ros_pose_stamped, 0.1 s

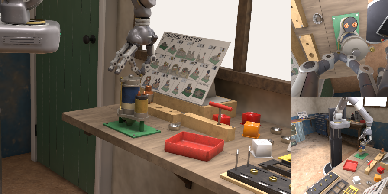R 476 281 1034, 0 1 -100, -94 -35 0, 0, tips 0 -12 176, 30 114 165, 0 7 178, -30 114 165. Base. Camera 200 -1597 1382, 15 96 -23, 99 -15 5
pose: {position: {x: 0.4761, y: 0.2805, z: 1.0344}, orientation: {x: -0.823, y: 0.568, z: 0.002, w: 0.004}}
gripper: {position: 0.0000}
thumb: {thumb_x: 0.0000, thumb_y: -0.0122, thumb_z: 0.1757}
index: {index_x: 0.0303, index_y: 0.1139, index_z: 0.1652}
middle: {middle_x: 0.0000, middle_y: 0.0068, middle_z: 0.1777}
ring: {ring_x: -0.0303, ring_y: 0.1139, ring_z: 0.1652}
base: {forward: 0.0000, left: 0.0000, turn_left: 0.000}

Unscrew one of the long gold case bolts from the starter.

pose: {position: {x: 0.4776, y: 0.2803, z: 1.0309}, orientation: {x: -0.825, y: 0.565, z: 0.002, w: 0.004}}
thumb: {thumb_x: 0.0000, thumb_y: -0.0076, thumb_z: 0.1739}
middle: {middle_x: 0.0000, middle_y: -0.0008, middle_z: 0.1750}
ring: {ring_x: -0.0303, ring_y: 0.1139, ring_z: 0.1651}
